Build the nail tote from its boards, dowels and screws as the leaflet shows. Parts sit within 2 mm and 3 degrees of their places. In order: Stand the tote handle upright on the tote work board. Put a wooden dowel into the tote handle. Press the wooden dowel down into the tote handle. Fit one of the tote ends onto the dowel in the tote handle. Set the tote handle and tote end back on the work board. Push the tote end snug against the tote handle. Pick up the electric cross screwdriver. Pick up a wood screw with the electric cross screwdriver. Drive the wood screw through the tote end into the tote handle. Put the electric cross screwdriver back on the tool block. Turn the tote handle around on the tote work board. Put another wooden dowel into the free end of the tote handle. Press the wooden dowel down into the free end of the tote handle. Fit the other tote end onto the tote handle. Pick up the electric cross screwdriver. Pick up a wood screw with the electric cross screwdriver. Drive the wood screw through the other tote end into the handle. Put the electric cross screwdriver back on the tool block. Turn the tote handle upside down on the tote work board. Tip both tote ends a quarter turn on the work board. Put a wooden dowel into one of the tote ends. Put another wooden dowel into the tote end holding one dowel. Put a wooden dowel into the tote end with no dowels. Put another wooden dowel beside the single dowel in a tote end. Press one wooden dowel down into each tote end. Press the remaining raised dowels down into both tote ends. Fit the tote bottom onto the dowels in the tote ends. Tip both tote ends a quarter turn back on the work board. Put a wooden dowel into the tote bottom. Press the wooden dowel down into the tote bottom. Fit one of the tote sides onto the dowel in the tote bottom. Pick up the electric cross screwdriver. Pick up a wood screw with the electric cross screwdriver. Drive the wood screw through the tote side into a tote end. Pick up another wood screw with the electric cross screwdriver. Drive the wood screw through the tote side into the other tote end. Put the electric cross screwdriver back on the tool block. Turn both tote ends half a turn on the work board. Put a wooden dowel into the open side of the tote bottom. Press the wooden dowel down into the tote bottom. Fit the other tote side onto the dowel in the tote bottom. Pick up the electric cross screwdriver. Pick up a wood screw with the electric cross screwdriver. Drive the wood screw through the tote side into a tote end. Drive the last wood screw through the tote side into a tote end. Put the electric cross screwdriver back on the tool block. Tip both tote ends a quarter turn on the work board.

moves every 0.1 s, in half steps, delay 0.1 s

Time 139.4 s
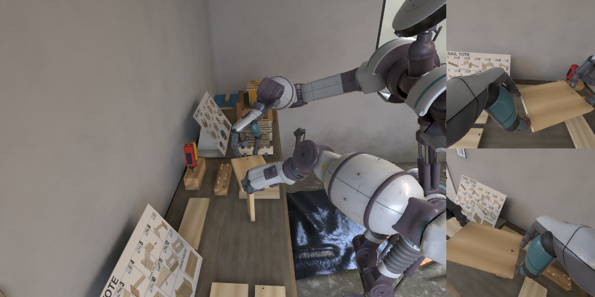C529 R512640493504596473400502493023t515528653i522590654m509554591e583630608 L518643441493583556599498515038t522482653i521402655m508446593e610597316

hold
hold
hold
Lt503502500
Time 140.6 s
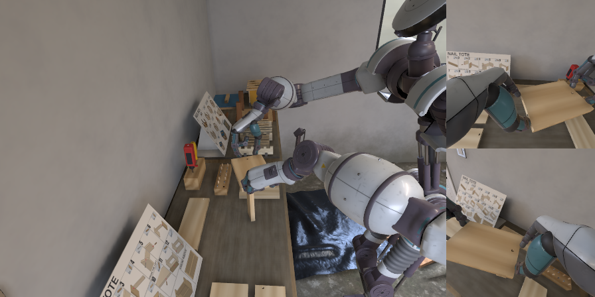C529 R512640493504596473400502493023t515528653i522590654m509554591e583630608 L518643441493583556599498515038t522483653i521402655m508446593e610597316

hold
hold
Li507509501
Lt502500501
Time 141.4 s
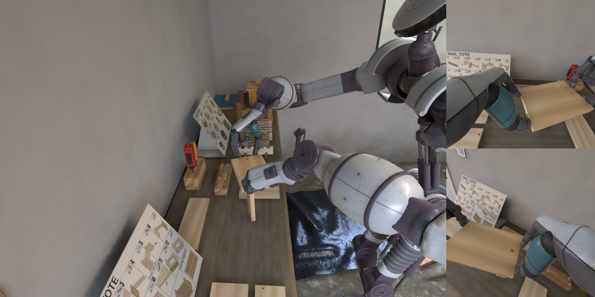C529 R512640493504596473400502493023t515528653i522590654m509554591e583630608 L518643441493583556599498515039t522483654i521401655m508446593e610597316

hold
hold
Li508509500
Lt503500499
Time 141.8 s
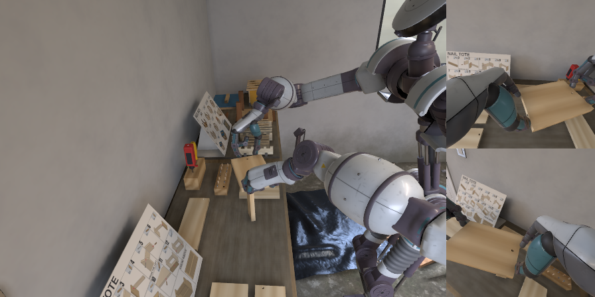C529 R512640493504596473400502493023t515528653i522590654m509554591e583630608 L518643441493583556599498515039t522483654i521401655m508446593e610597316

Li508509499
hold
hold
Li507510500
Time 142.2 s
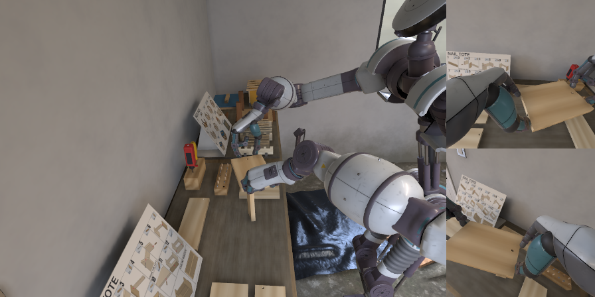C529 R512641493504596473400502493023t515528653i522590654m509554591e583630608 L518643441493583556599498515039t522483653i521401654m508446593e610597316

hold
hold
R506514477 L504506524t503499501
hold
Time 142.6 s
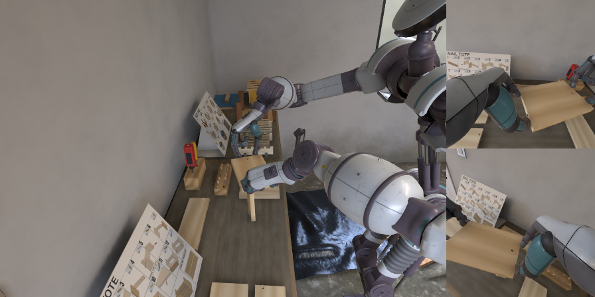C529 R512641493504596473400502493023t515528653i522590654m509554591e583630608 L518643441493583556599498515039t522483653i521401654m508446593e610597316

R508516478 L504508524t503498501i507511500
R506518477
R505520478 L503510525
R505522478
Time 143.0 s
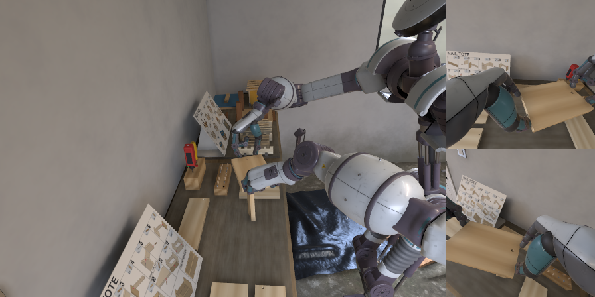C529 R512641493503596472400501493024t515528653i522590654m509554591e583631608 L518643441493583556599498515039t522483654i521401654m508446593e610597316

R505522478 L503510525
Li507510501
Lt503497500
hold
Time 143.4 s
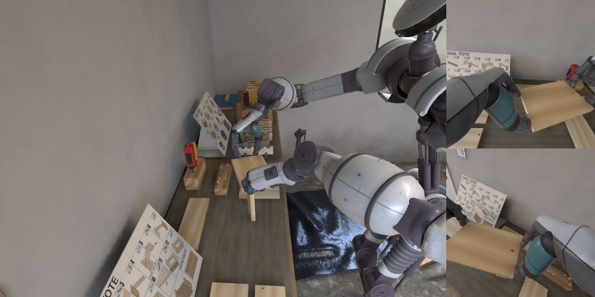C529 R512641493503596472400501493024t515528653i522590654m509554591e584631608 L518643441493582556599498515039t522484654i522402654m508446593e610597316

hold
Lt503498499i507511500
hold
hold
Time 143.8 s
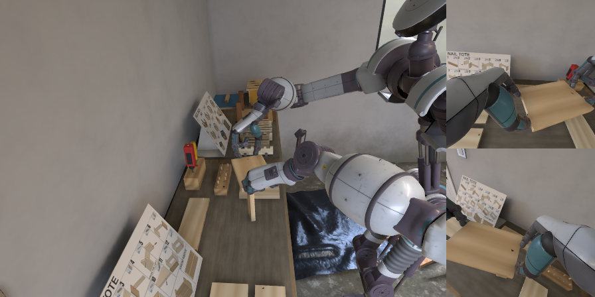C529 R512641493503596472400501493024t515528653i522590654m509554591e584631608 L518643441493583556599499515038t522483653i521401655m508446593e610597316

L503510525t503498500
hold
hold
hold
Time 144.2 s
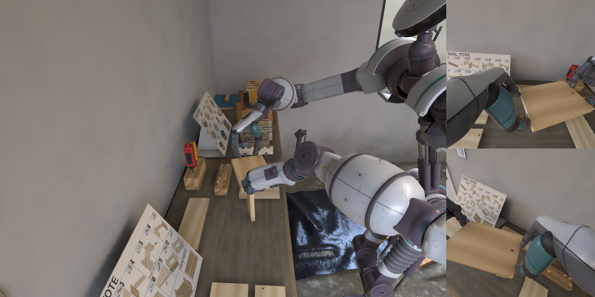C529 R512641493503596472400501493024t515527653i522590654m509554591e584631608 L518643441492583556599499515038t522482653i522401655m508446593e610597316

Li506511499
hold
R505514478 L504508524
R505512481 L504506521t503498501
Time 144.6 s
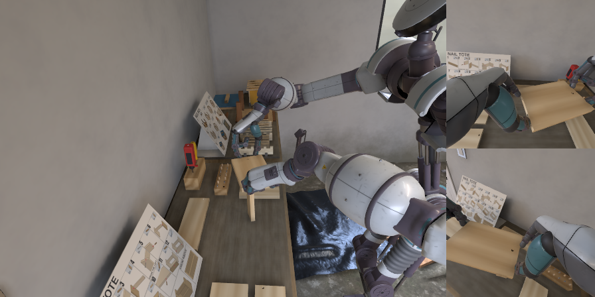C529 R512641493503596472400501493024t515527653i522590654m509554591e584631608 L518643441493583556599499515038t522482653i522402654m508446593e610597316

R504508483 L505504519
R504506488 L505504517
R503506493 L504504511
R503504497 L505504507t502499500
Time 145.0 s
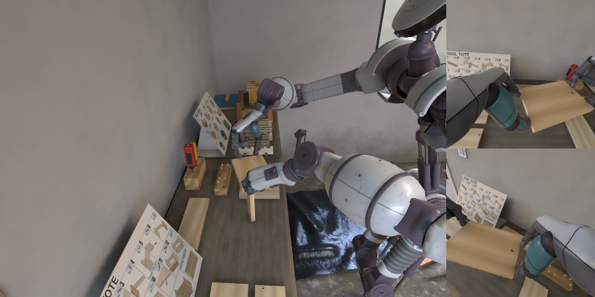C529 R512641493504596472400502492024t516527653i522589654m509554591e584631608 L518643440493582556599498514037t523482654i522403654m508446593e611597316

R501504498 L505502504t499501500i505507500
R500504500 L505502504t497502499
R500504500 Li503503500
R500504503 Li501501501
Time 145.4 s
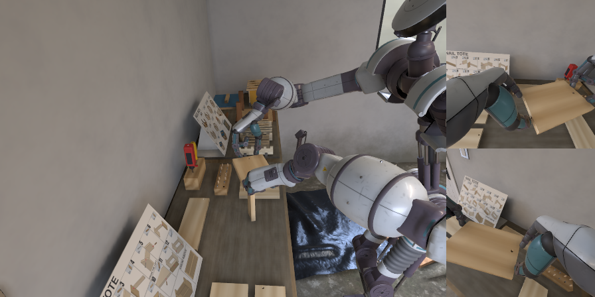C529 R513641494505596471400502490025t516526653i522588654m509554591e585631610 L519643440495582557599498512034t524481654i526408654m508446593e612596315

R499504507t505500500 Lt499500500i500500501
R499504514 Li499499500
R497504516 Li498498500
R499502514t501499500i500502500m500500502 Li498496500
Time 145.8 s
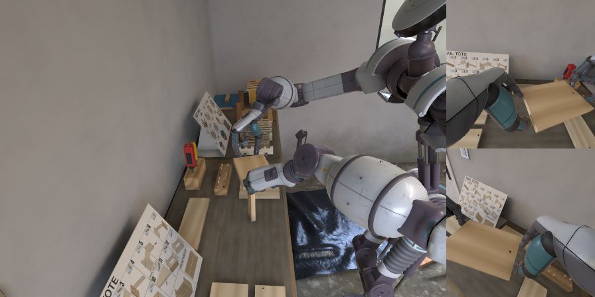C529 R513641496505596471401502490025t521526653i522589655m509554591e586631611 L519643440495582558599498511035t522482653i526407655m508446593e612596315

R499502507i499502500 Li497496500
hold
Li498498499
hold
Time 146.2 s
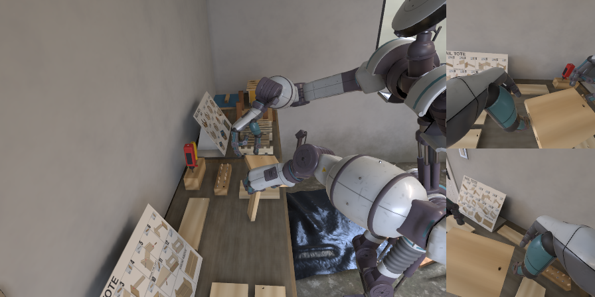C529 R512641498505596471401502490027t521525653i522591655m509554593e587631612 L519643441496582558599498510037t522482653i523403655m508446593e612596315

R500500500 L500500500
hold
hold
L494502498
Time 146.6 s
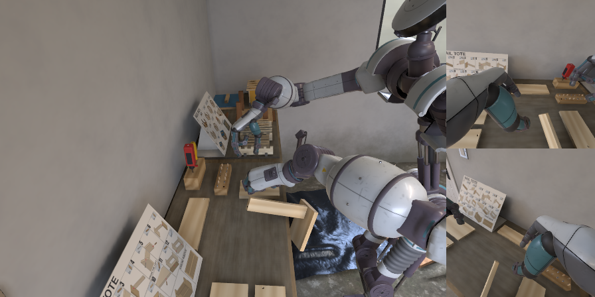C529 R512641498505596471401502490027t521525653i522591655m509554593e587631612 L519643441496582558599498510038t522482653i522402654m508446593e612596315

R501500498 L493504497
L494502498
hold
hold
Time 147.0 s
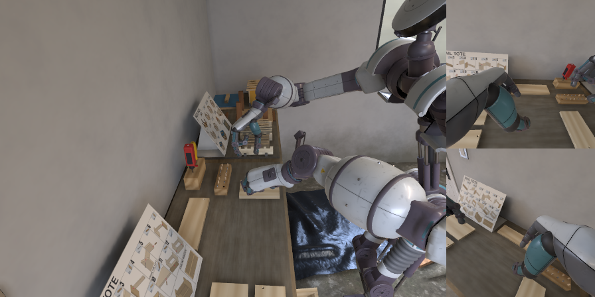C529 R512641497505596471401502490027t521525653i522591655m509554593e587631612 L518643440496582558599498510038t522482653i522402654m508446593e612596315

L500502500
hold
hold
hold
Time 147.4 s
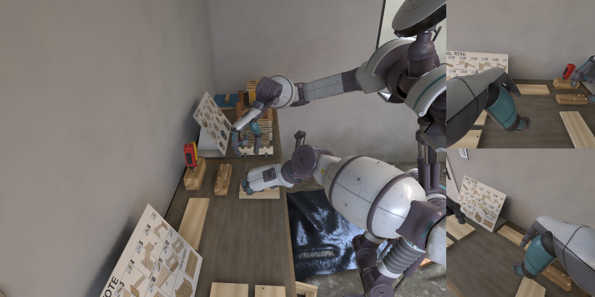C529 R513641497505596471401502490027t521525653i522591655m509554593e587631612 L518643440496582558599498510038t522482653i522402654m508446593e612596315

R502502501
L500502500
R500502500
hold
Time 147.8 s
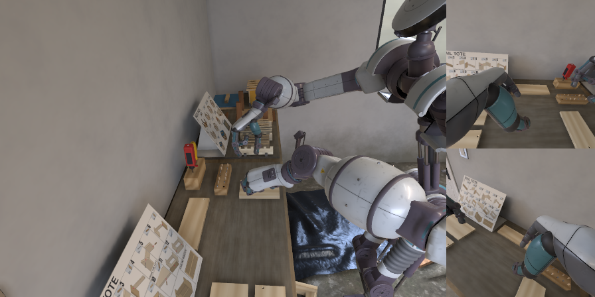C529 R513641498505596471401502490027t521525653i522591655m509554593e587631612 L518643440496582558599498510038t522482653i522402654m508446593e612596315

hold
R500492503
R499480504
R499464504502500501500
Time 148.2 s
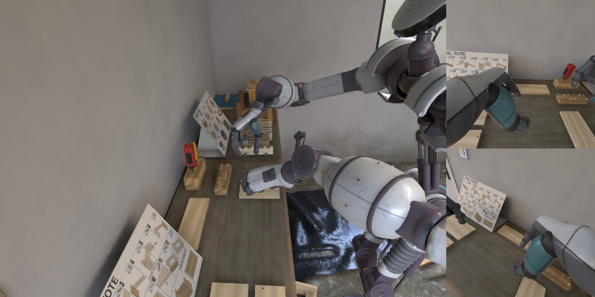C529 R513640498505596471401502490027t521525653i522591655m509554593e587631612 L518643440496582558599498510038t522482653i522402654m508446593e612597315

R499456502504498501500t500502500i500498500
R499458492509494502500t500505500i501495500
R499470476513492503500t500509500i501492500
R497484462517490504500t500511500i501490500
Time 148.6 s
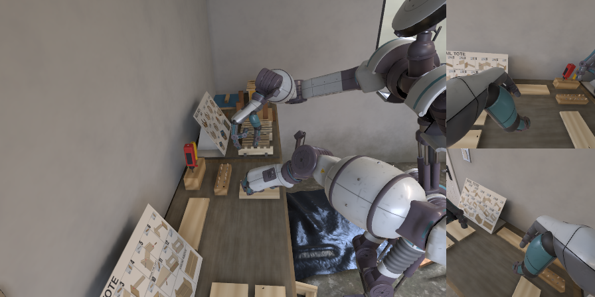C529 R512632497505597475401501487023t521528653i522588655m509554593e584626611 L518643440496582558599498510038t522482653i522402654m508446593e612596315

R498492452519488505500t500503499i500496499
R500496449522486505500t501515496i502484496m500500497 L498500499
R500498449522486505500t500499500i500499500m500501500
R501502454521488506500t500500501i500500501m500500501
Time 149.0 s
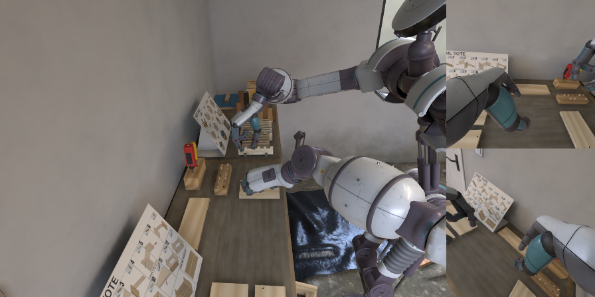C529 R512631489503599489402501479004t522540651i524575653m509554591e574622603 L518643440496582558599498510038t522482653i522402654m508446593e612597315

R501508460516488505500t499494502i499506502e466480462
R500516472512492504500t501513497i502487496m500500498e479488475
R500524484507496503500t500500501i500500501m499500500
R501526493t500505499i500497499
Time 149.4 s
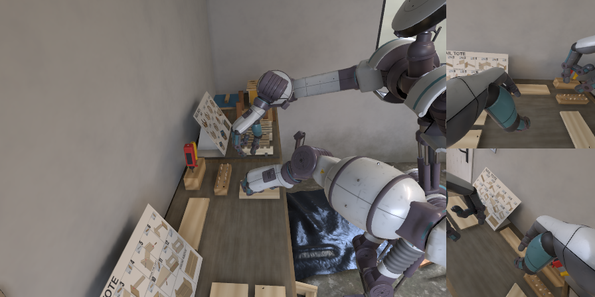C529 R512633482500600499404500473001t522542652i524573653m509554592e567618595 L518643440496582558599498510038t522482653i522402654m508446593e612597315

R501520498500498500500t501512497i502490497m500500498
R500512500t500497501i500503501m500500501
Ri499506502
Rm500500502
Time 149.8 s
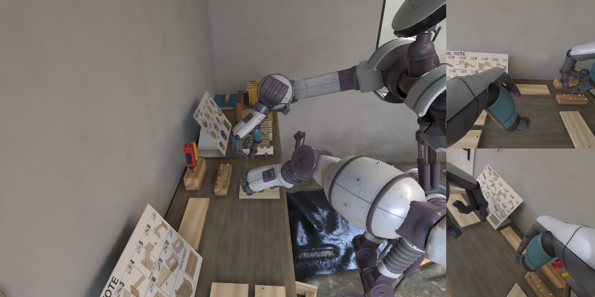C529 R512636481500600500404500472000t522546652i525571653m508554592e568620594 L518643440496582558599498510038t522482653i522402654m508446593e612597315

hold
hold
R506500499
R511500499
R518500497
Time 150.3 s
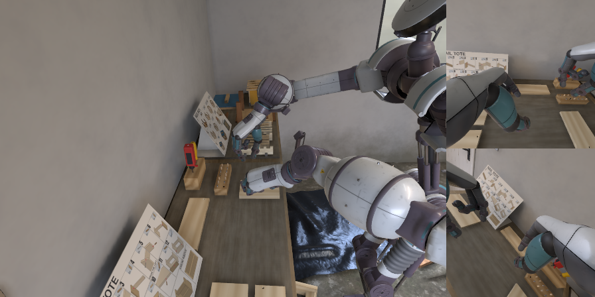C529 R512637481500600500404500472007t522538653i524578655m508554593e568620594 L518643440496582558599498510038t522482653i522402654m508446593e612597315

R521500496
R524500496
R522502498
R522502498
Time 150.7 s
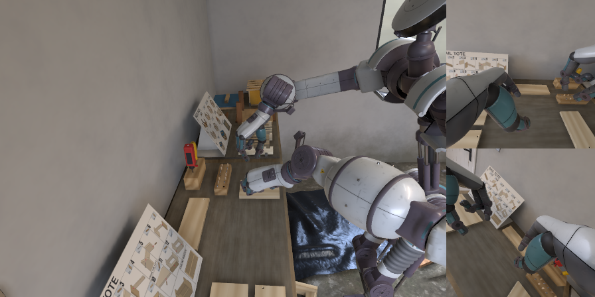C529 R516637481500600500404500472007t522538653i524578655m508554593e568621594 L518643440496582558599498510038t522482653i522402654m508446593e612597315

R522500498
R524500496
R522500495
R524500496
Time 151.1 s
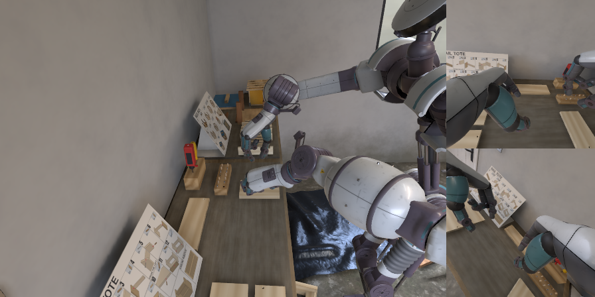C529 R521637480500600500404500472007t522538653i524578655m508554593e569622595 L518643440496582558599498510038t522482653i522402654m508446593e612597315

R522500498
R522500498
R524500496
R522500495
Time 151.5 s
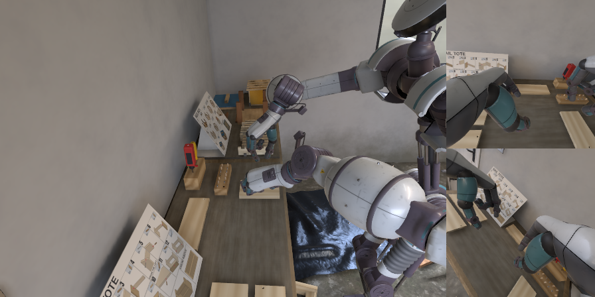C529 R525637479500600500404500472007t522538653i524578655m508554593e569622595 L518643440496582558599498510038t522482653i522402654m508446593e612597315

R521502496
R520502498e498494499
R517500498
hold
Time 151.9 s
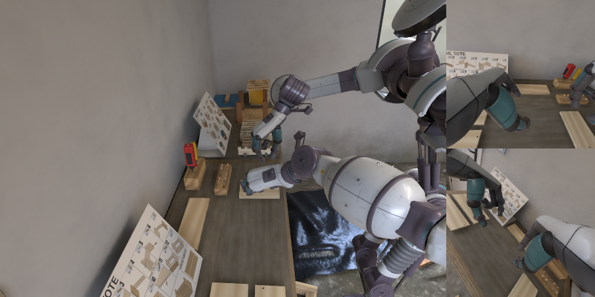C529 R530637479500600500404500472007t522538653i524578655m508554593e569623594 L518643440496582558599498510038t522482653i522402654m508446593e612597315

hold
hold
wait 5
R500502500
R500508500
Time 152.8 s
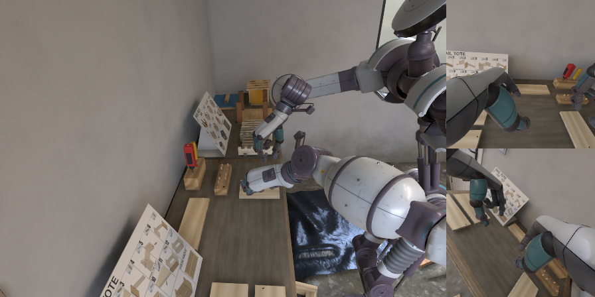C529 R531637479500600500404500472007t522538653i524578655m508554593e569622594 L518643440496582558599498510038t522482653i522402654m508446593e612597315

R500514500
R500516500
R500514500
R500514500
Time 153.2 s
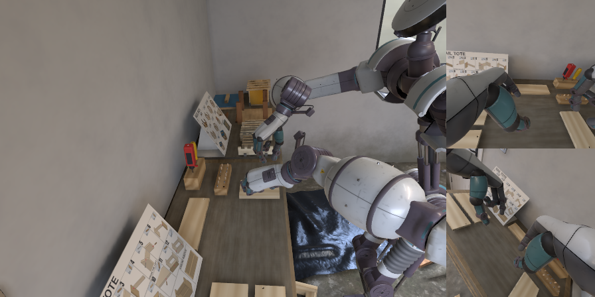C529 R531639478500600500404500472007t522538653i524578655m508554593e569623595 L518643440496582558599498510038t522482653i522402654m508446593e612597315

R500516500
R500516500
R500516500
R500514500
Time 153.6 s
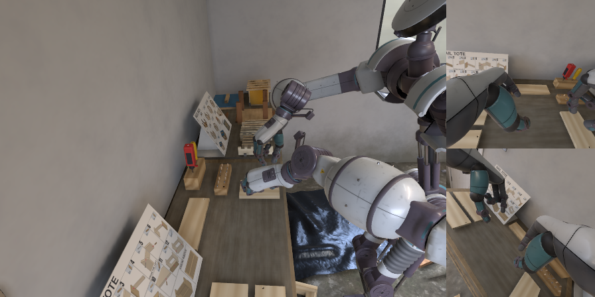C529 R531642478500600500404500472007t522538653i524578655m508554593e570625595 L518643440496582558599498510038t522482653i522402654m508446593e612597315

R500516500
R500514500
R500512500
hold
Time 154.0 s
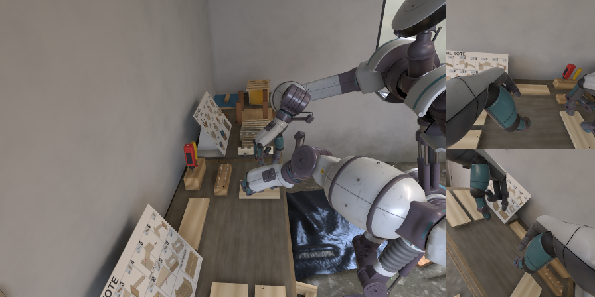C529 R531645478500600500404500472007t522538653i524578655m508554593e571627595 L518643440496582558599498510038t522482653i522402654m508446593e612597315

hold
hold
hold
B494498500
B485493500
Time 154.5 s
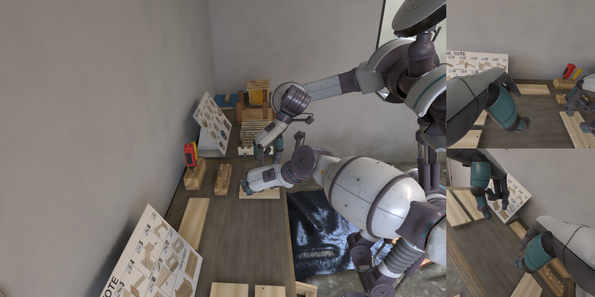C529 R531646478500600500404500472007t522538653i524578655m508554593e571627595 L518643440496582558599498510038t522482653i522402654m508446593e612597315

B472488500
B461483500
B451479501
B444476501
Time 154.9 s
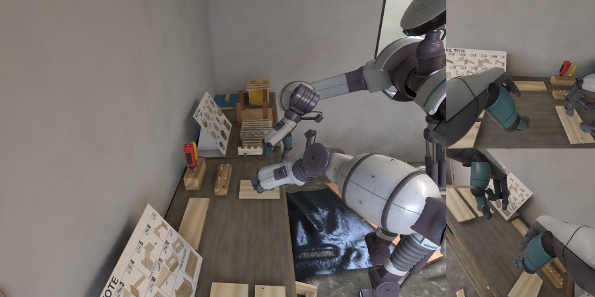C529 R542646482501600500404501472007t522538653i524578655m508554593e581627598 L529644444497581558599497510038t522482653i522402654m508446593e622597318

B439474501
B436472500
B435472500
B437473500
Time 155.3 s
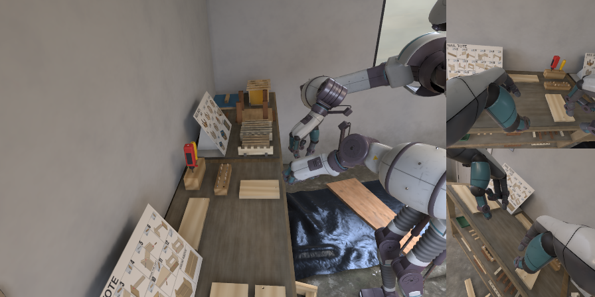C529 R568646489500600500404500472007t522538653i524578655m508554593e606627605 L556644451496581558599497510038t522482653i522402654m508446593e647597326

B441474501
B446477501
B454480501
B464485500
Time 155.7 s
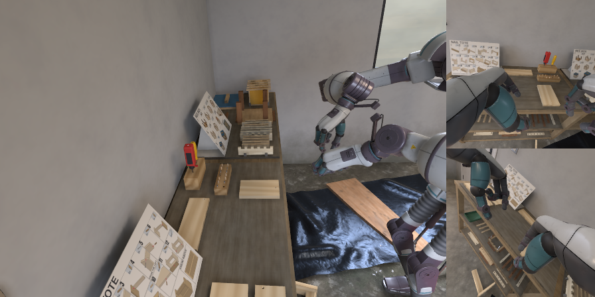C529 R594645497500600500404500471007t522538653i524578655m508554593e631627613 L581643458496582558599498511038t522482653i522402654m508446593e672597333

B475489500
B487494500
hold
hold
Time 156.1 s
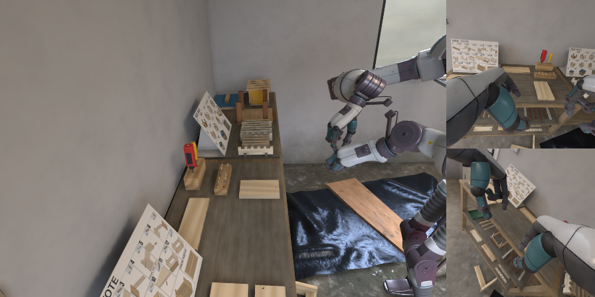C529 R603645500500600500404500471007t522538653i524578655m508554593e643627617 L591643461495582558599498511038t522482653i522402654m508446593e684597337

R494504498
hold
hold
hold
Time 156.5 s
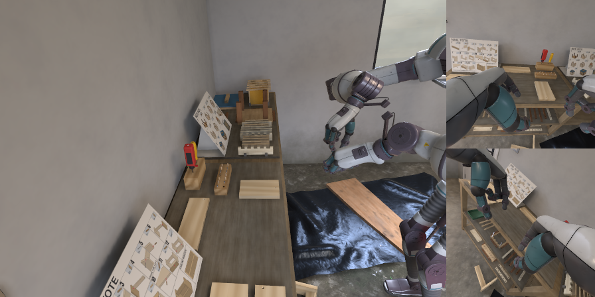C529 R602646499500600500404500471007t522538653i524578655m508554593e642627616 L589644461496582558599497511038t522482653i522402654m508446593e684597337

hold
hold
hold
hold
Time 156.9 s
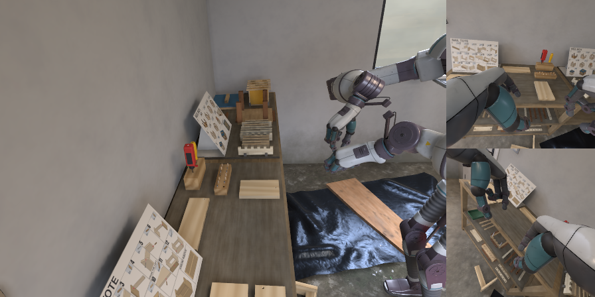C529 R602646499500600500404500471007t522538653i524578655m508554593e642627616 L589643461496582558599498511038t522482653i522402654m508446593e684597337

hold
Re507532488
Re513560474
Re518576465
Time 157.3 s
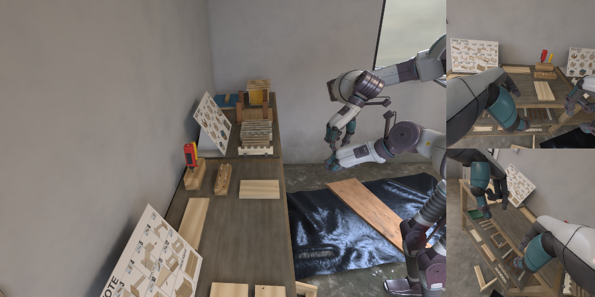C529 R602646499500600500404500471007t522538653i524578655m508554593e643629616 L590643461496582558599498511038t522482653i522402654m508446593e684597337

Re519572461
Re521572458
Re521570455
Re520568452
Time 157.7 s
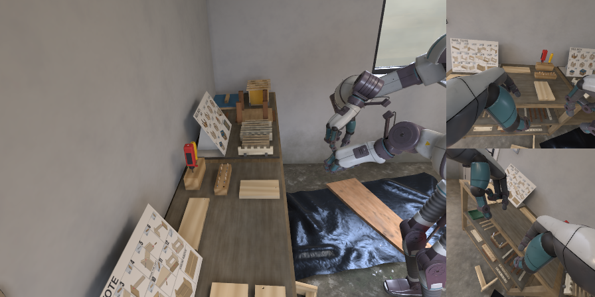C529 R602646499501600499404500471007t522538653i524578655m508554593e647644609 L589643461496582558599498511038t522482653i522402654m508446593e684596337

Re522564451
Re520558452
hold
hold
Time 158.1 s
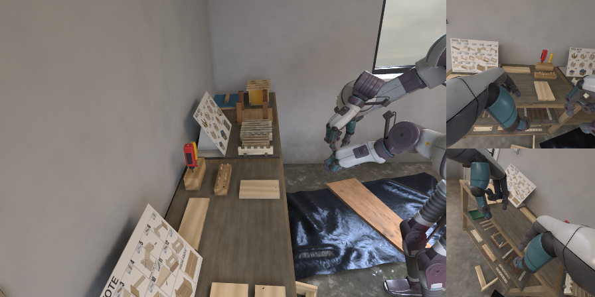C529 R602646499501600499404500471007t522538653i524578655m508554593e651657599 L589643461496582558599498511038t522482653i522402654m508446593e684597337

hold
hold
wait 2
R503498515e504490521 L504504508496504502500t500503500i500497500
R508494535e511486540 L508510519490508502500t500506500i500494500
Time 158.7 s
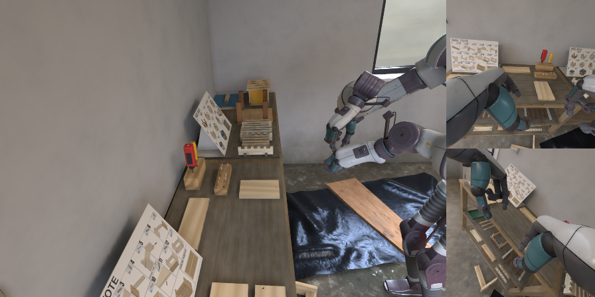C529 R602646499500600500404500471007t522538653i524578655m508554593e651658598 L589643461496582558599498511038t522482653i522402654m508446593e684597337

R515490564500502500500e525488561 L512518536485516503500t500509500i500491500
R524488586 L518526551478522505500t500510500i500490500
R525486603500504500500 L522532556474526507500
R527484607 L524530560471528507500
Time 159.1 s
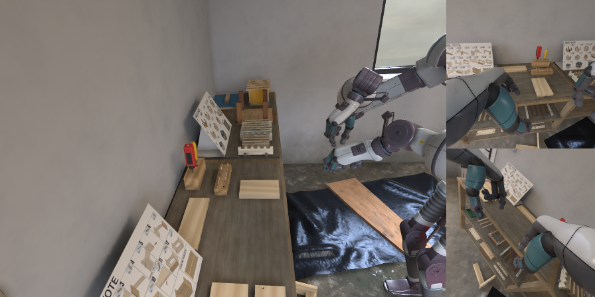C529 R605644510500600500404500472007t522538653i524578655m508554593e656656609 L592647467499587550600501501050t522490653i522393654m508446593e678600339

R528484609500504500500 L524532560471528507500
R530486609 L524532560471528507500
R529484611501504498500 L523534557472528506500
R528484609 L521530553475526506500e435522545
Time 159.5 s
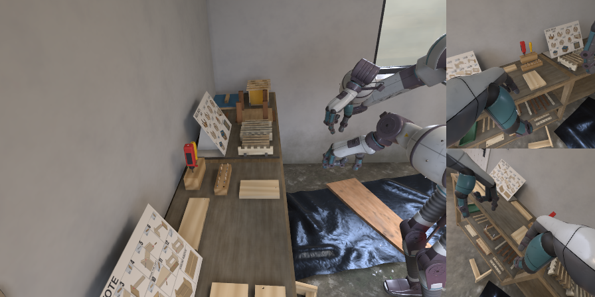C529 R611641532499600500403499474007t522538653i524578655m508554593e670653627 L597654478502595532598504481056t522494653i522390654m508446593e665608347

R528484609 L517524542481520505500
R529486608501502498500 L513514528486514504500
R529484608500504500500 L507506513
R530484606 L505502504497502500500
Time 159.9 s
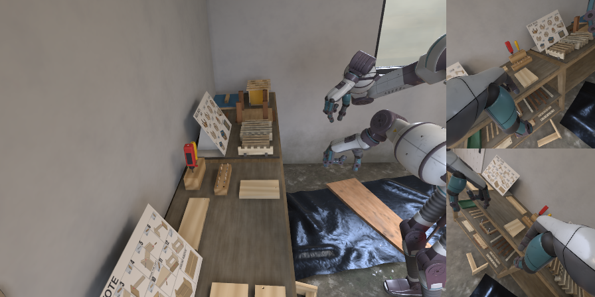C529 R617638554500600500403500476007t522538653i524578655m508554593e687647645 L600659486502598518594504467056t522494653i522390654m508446593e654611355

R532484608501504498500
R529484608
R525486600
R523488590498502499500e610438545
